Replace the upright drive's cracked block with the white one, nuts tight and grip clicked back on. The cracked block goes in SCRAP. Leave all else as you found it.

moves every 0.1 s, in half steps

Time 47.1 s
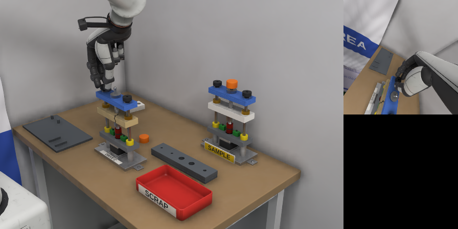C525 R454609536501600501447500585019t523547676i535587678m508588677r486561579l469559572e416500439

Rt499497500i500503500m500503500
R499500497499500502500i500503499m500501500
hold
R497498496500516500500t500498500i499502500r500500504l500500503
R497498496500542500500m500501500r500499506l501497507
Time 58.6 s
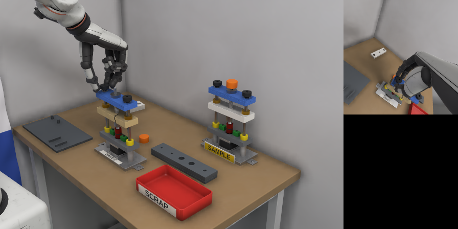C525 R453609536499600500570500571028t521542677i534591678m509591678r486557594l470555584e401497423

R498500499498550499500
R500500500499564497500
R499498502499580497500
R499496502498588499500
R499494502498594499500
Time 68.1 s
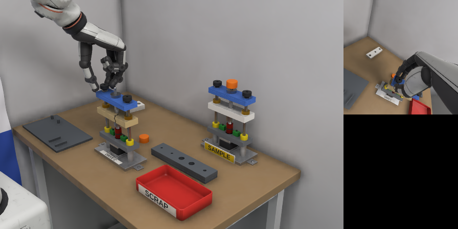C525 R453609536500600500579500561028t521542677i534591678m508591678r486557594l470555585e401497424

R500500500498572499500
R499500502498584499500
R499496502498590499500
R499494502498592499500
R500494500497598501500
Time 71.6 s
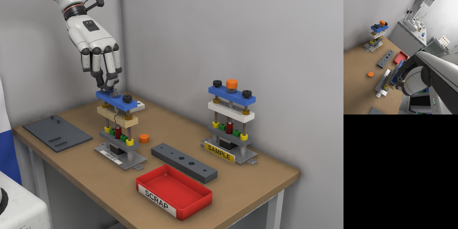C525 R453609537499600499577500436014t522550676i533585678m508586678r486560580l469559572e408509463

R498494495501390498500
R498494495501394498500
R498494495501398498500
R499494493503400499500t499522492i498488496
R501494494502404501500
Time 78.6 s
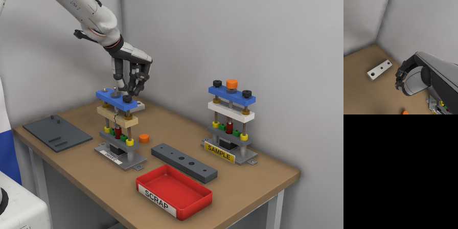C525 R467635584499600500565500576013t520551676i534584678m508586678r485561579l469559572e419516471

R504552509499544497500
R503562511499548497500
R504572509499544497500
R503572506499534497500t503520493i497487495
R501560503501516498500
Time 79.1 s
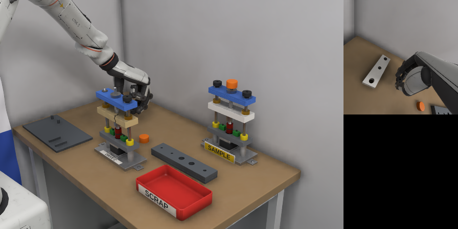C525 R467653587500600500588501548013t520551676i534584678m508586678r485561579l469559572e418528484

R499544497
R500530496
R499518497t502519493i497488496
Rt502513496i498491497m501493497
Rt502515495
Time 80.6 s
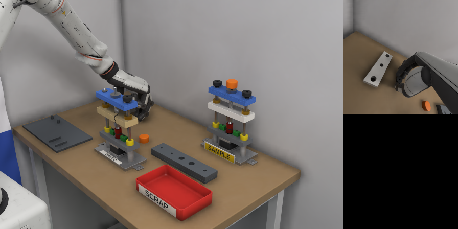C525 R467659587500600500588500548026t521544676i534590678m509592678r485560581l469558574e419532487

Rt501490500m500505500r500497510l502496506
Rm500501500l501498507
R499490497t500500501m500499500r500500509l501498508
R499470497t500508499i500498500m500497499r500500504l501500505
R501446494500508500500t501517497i499493499m500493498r500500499l501501499
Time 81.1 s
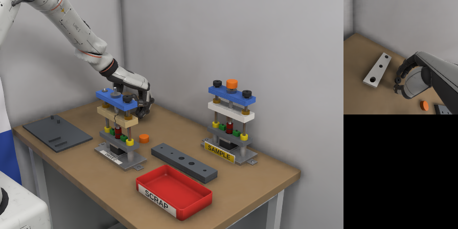C525 R467655586500600500588500547031t521541676i534594678m509593677r486557593l470555584e418530486

R503424483500526500500t500501500i500499500m500499500r500500501l501500501
R503414470500546500500l500500501
R502418455498568499500
R502428446497584501500
R504434443497590501500
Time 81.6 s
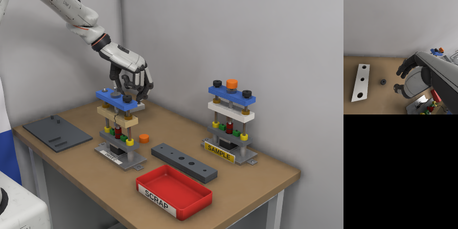C525 R468636578500600501600500500031t521540676i534593678m509593678r486557594l470555584e414525482

R505438441497590501500
R503438440496592500500
R503436440496592500500
R503438440496590503500
R504440438496590503500
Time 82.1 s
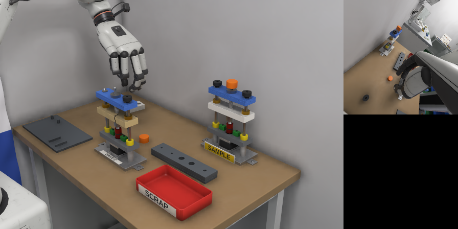C525 R469619562501600501567501426031t521540676i534593678m509593678r486557594l470555585e417529486

R505444434496592503500
R506448432497592501500
R505452429497592501500
R504456427496592503500
R505460425498592503500
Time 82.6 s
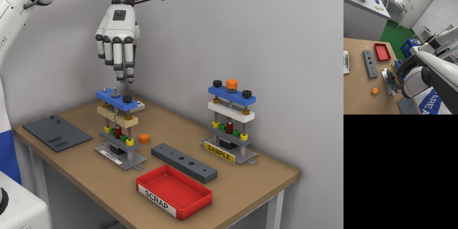C525 R471604543501600501480501402032t521540676i534593678m509593678r486557594l470555585e428532484

R507462422498590503500
R506466419498588503500
R503468420499586502500
R502470421499584502500
R503478429499576502500
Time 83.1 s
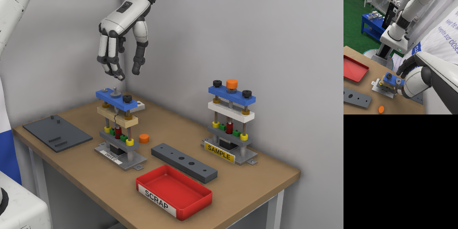C525 R472596525501600501420501440032t521540676i534593678m509593678r486557594l470555585e434519466

R503496440499564502500
R504514456499548502500
R500530475501526503500
R500532488501510503500
R498520495
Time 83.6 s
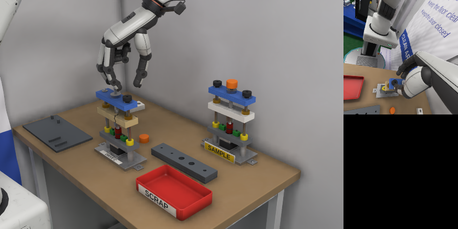C525 R473601516499600500403499474032t521540676i534593678m509593678r486557594l470555585e435513457

R499504497
hold
hold
R500518500
R502536501
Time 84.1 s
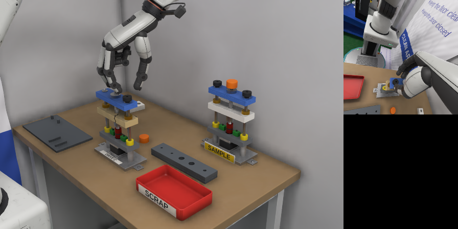C525 R473604516499600500403499474032t521540676i534593678m509593678r486557594l470555585e435513457

R500538500
R498526499
R497512498
R499502497
hold
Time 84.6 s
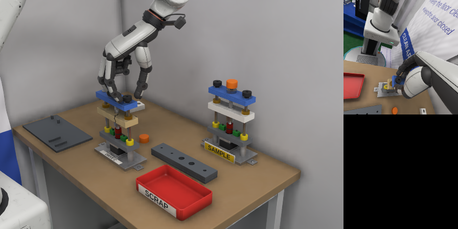C525 R473609516499600500403499474032t521540676i534593678m509593678r486557594l470555585e436515458

Rt500503500i500498500m500498500
Rt500505500i500492500m500495500
Ri500490500
Rt500504500i500495500m500495500
Rt500504500i500501500m500495500
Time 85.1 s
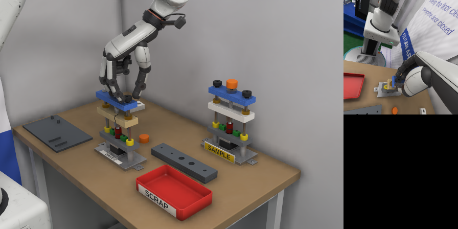C525 R472609516499600500403499474020t521546676i534587678m509587678r486557594l470555585e436515458

hold
Rt500499500i499498500m500499500
Rt500505498i499494499m500497498r500500499l501500499
Rt501515495i498489497m500493496r500500496l501500496
Rt502520493i498487496m499490495
Rt502521493i498487496m499490496r500500496l501501496
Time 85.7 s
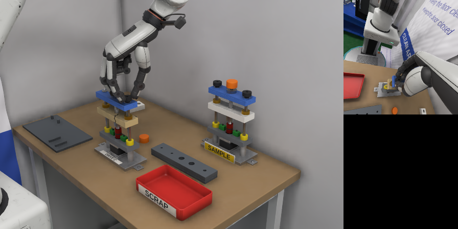C525 R473609516499600500403499474014t521550675i534586678m508585677r486557590l470556581e436515458

Rt502517494i498489496m499491496r500500496l501501496
Rt502512497i498491497m500494498r500500496
Rr500501496l500501497
Rr500501496l500501497
R499500497500496500500t502516495i498489497m500492497r500501496l500501497
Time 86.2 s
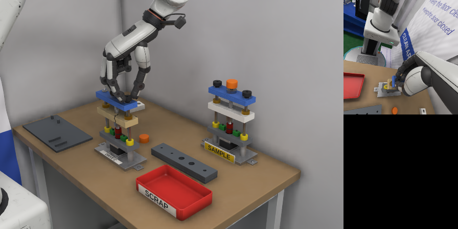C525 R473609516499600500404499473014t521550676i534586678m508585677r486558584l470558576e436515458

R499500497500470500500t502519493i498488496m500491496r499501496l500501497
R498502499500440500500t502517494i498489496m500492496l500501497
R498504499500416500500t502518494i498489496r499502498l500501498
R498504499498400499500t502520493i498488496m500492496r500502498l500501499
R497504501498392499500
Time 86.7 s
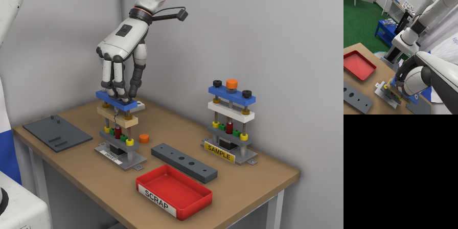C525 R472609517499600501443500418013t522550675i534585678m508584676r486560580l469559572e432516464

R497502501498390499500r500502499
R497502498498390499500
R497502498499388497500
R497502496499390497500
R497502496498390499500
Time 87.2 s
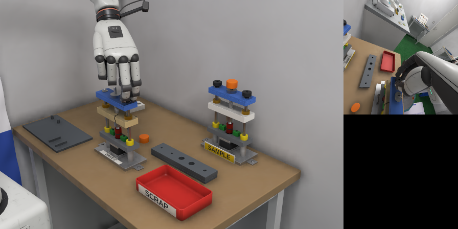C525 R471609517499600501541501409013t522550675i534585678m508584676r486561579l469559572e417508459

R497502496498390499500
R497502496499390497500
R498502495501394498500
R500502496503396499500
R500502496503398499500
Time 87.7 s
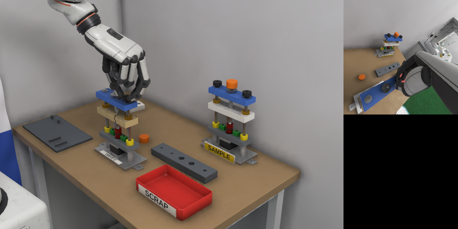C525 R471609516499600499599501486013t522550675i534584678m508584676r486561579l469559572e405498434

R498502495503400499500
R499502497501414498500
R499502497503430499500
R499502497502440501500
R499502497502450501500
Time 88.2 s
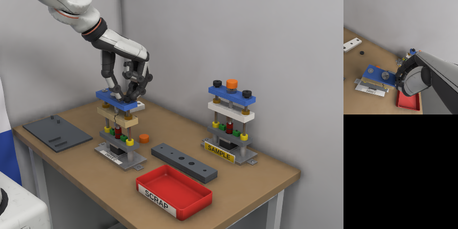C525 R471609516500600499584501554013t522551675i534585678m508585676r486561579l469559572e398497417

R499502497502460501500
R499502497502466501500
R501502498502468501500
R501502498502470501500
R501502498502472501500
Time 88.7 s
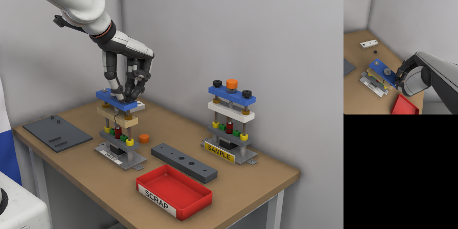C525 R471609515501600499565500576013t522550675i534585678m508585676r486561579l469559572e397497416

R501502498502472501500
R501502498502472501500
R501504498501470503500t501519493i497488495m500492497
R501504498501466503500
R501502498501462503500
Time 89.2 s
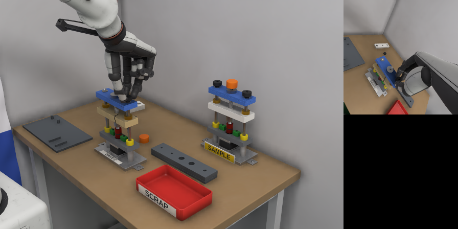C525 R472609515501600499537500593013t522551675i534585677m508585676r486561579l469559572e399496418

R501502498502458501500
R501502498501448503500
R501502498501440503500
R503502499501430503500
R503502499501420503500
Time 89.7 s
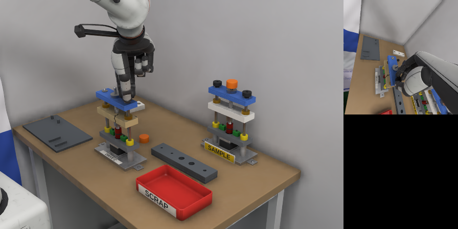C525 R472609515502600500482500598013t522551675i534585677m508585677r486561579l469559572e408497426

R503502499500410504500
R502502501500400504500
R502502501498394503500
R502502501498390503500
R502504501497410505500
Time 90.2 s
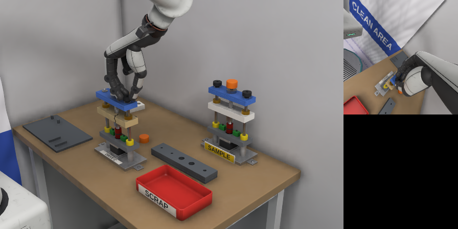C525 R473609516502600502410501543013t522551675i534585677m508585677r486561579l469559572e429505443

R500504500497446505500
R500502500496476503500
hold
hold
R499500497t500515495i497489497m500494498
R499498497t500506498i499496499m500498499
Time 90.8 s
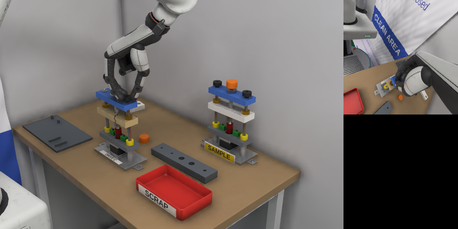C525 R473609516500600500404500527013t522551675i534586678m508585677r486561579l469559572e433509449

Rt500499500i500501500m500501500
Rt500499500
Rt500498500i500502500m500502500
Rt500498500i500502500m500502500
Rt500498500m500502500
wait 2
R498500499
hold
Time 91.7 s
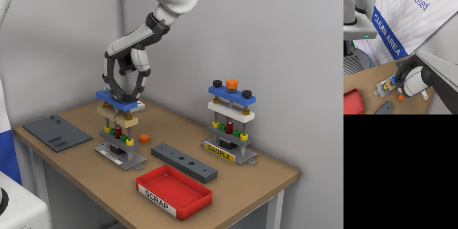C525 R473609516500600500404500527020t522547675i534589678m508589677r486561579l469559572e434509449

Rt500499500r500499502l500499502
Rt500497501i500501500m500501501r500496505l501497504
Rt500496501i499501500m501502501r500495507l502496506
R497494496500516500500i499501500r500498508l501498507
R497488496500546500500t500497501r500500506
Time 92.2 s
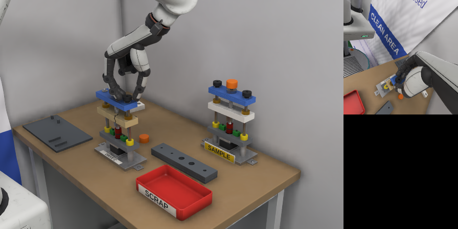C525 R472609516500600499407500535025t522543676i534590678m509590678r486557588l469556580e433508448

R497486496503576499500i500501500m500501500r500500503l501499504
R497490496503596499500r500500503l501500502
R497494494501604498500r500500503l501500503
R497496494501604498500r500500503
R496496495504596497500r500500502l500500502
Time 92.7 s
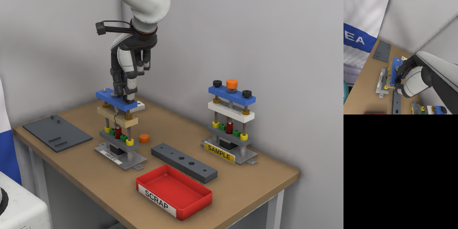C525 R472608515499600498460501592028t522542677i534591678m509591678r486557593l470555584e417499432

R497500498504586497500
R497504498502576497500
R497504498500566496500
R497502498500558496500
R498500499502548497500
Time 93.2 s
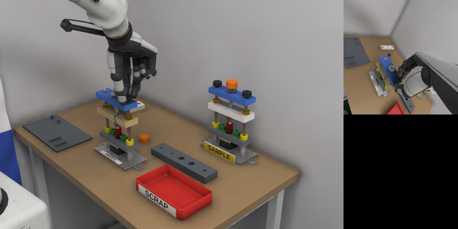C525 R471609515499600499532501595028t522542677i534591678m509591678r486557593l470555585e401497421

R497500501502540497500
R497498501499536497500
R497498501499532497500
R500498500501530498500
R498500499501528498500
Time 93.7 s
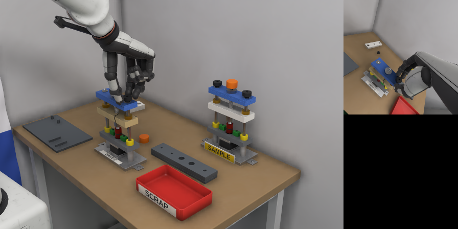C525 R471609515500600500561500580028t522542677i534591678m509591678r486557593l470555585e397497416

R498498499498528499500
R499498502498528499500
R499498502500532500500
R500500500500534500500
R500498500498540499500
